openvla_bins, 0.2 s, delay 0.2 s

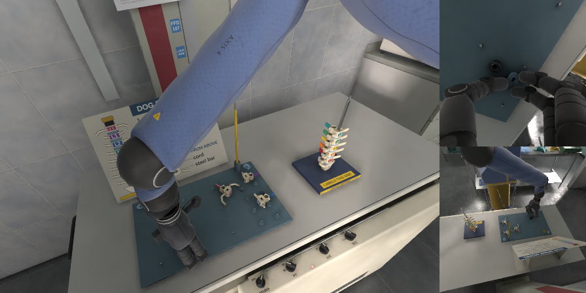R -95 279 591, 9 74 67, 69 44 -57, 10, tips 0 -20 159, 15 20 161, -15 7 158. Base. Camera 616, -9 -74 -67

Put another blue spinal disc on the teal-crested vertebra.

127 122 123 128 128 128 0 128 128 128 128 128 128 128 128 128 128 128 128
